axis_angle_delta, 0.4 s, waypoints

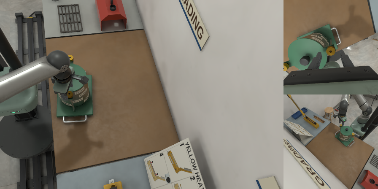R 183 393 239, -1 -1 -100, 92 -39 -1, 55. Base. Camera 684 480 1149, -42 22 -88, 23 96 13

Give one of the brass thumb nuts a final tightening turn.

position: -0.8 -2.2 7.0; rotation: -0.73 -0.10 0.68 0.1
base: 0.0 0.0 0.0
